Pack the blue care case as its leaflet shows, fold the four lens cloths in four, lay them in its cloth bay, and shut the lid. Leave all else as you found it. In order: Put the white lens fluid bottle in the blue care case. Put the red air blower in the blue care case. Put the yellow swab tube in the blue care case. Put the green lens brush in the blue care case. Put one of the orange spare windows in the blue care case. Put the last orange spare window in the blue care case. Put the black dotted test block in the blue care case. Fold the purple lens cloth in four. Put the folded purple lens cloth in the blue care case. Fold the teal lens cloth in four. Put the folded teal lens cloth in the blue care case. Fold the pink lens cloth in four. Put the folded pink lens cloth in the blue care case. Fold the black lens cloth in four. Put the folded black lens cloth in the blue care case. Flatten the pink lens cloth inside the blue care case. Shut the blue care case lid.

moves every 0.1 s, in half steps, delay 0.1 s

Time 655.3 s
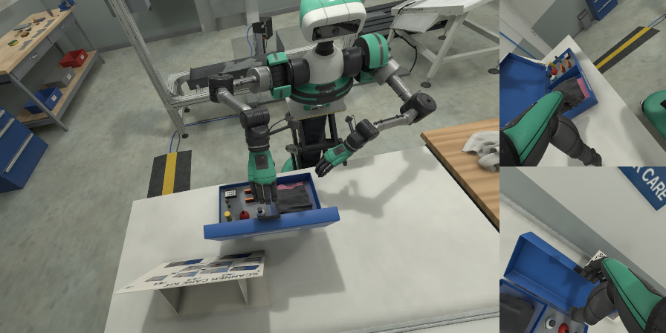C552 R496649340500600504508504400062t515508624i521585625m504585625r487586622l472588609e460620436 L561704398504600500599496515096t515512623i521394624m504394625r487394622l472397603e652673442

R493516437503500500500e554496456 L525498505500494503500
R495522439503500500500 L525498505500494503500
R493526443504500502500 L525500505501492502500
R495530451 L524500506501492502500
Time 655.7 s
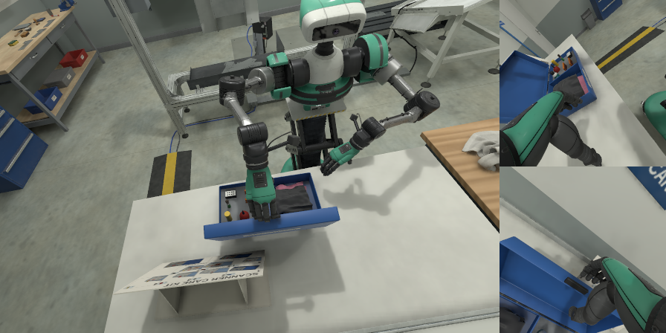C552 R495653328500600508509508401062t515508624i521585625m504585625r487586622l472588609e472621427 L566704399502600500598498519096t515512623i521394624m504394625r487394622l472397603e657674445

R495540470 L524502506498492501500e526494518
R495546488 L524502506498492501500
R494550505 L522500505500492503500
R496548514 L520500504501494502500
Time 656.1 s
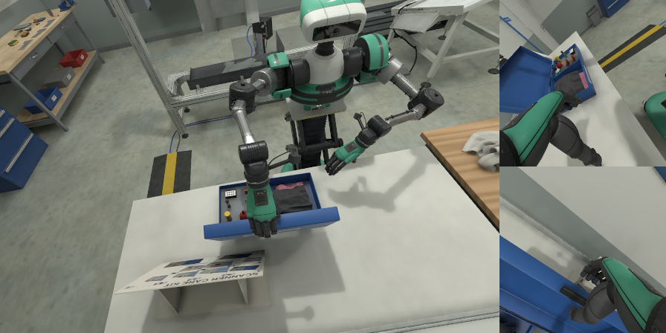C552 R495661322499600509509509401062t515508624i521585625m504585625r487586622l472588609e474625424 L571704400501600500597499525096t515512623i521394624m504394625r487394622l472397603e662673449

R499542517 L517502504500496500500
R499534514 L514502504500496500500
R499524511 L511502504
R501518507 L507500502500498500500
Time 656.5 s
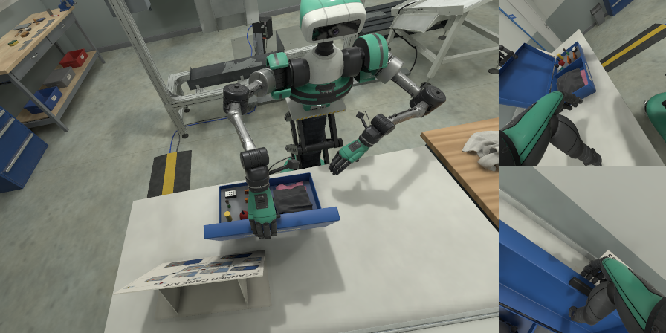C552 R494669325499600508508508401062t515508624i521585625m504585625r487586622l472588609e468627427 L574705400500600500596500528096t515512623i521394624m504394625r487394622l472397603e665674451

L503500500500498500500
L500498500
R498498501
hold
